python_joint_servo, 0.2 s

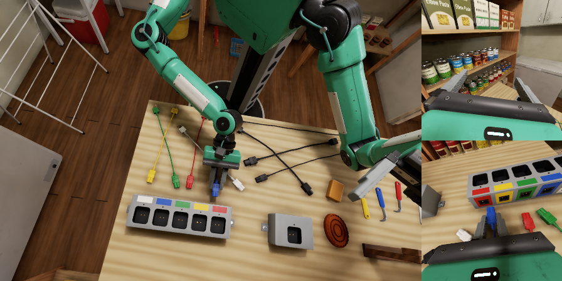R joints 66 -15 -91 78 -158 61 64, 543 352 45, 58 51 -63, 65 -76 -1, 21. L joints 13 55 46 123 -109 71 -9, 492 552 452, 99 -10 -7, -11 -97 -22, 110. Torso joints 629. Camera 674 366 688, -32 -20 -93, -74 66 11
right.servo_j([1.152, -0.259, -1.582, 1.357, -2.750, 1.067, 1.111])
right.gripper.move(0.021)
left.servo_j([0.223, 0.967, 0.810, 2.143, -1.908, 1.234, -0.156])
left.gripper.move(0.110)
torso.move(0.629)

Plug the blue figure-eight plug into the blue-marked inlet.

right.servo_j([1.181, -0.164, -1.554, 1.421, -2.704, 1.051, 1.068])
right.gripper.move(0.000)
left.servo_j([0.224, 0.967, 0.810, 2.142, -1.908, 1.234, -0.156])
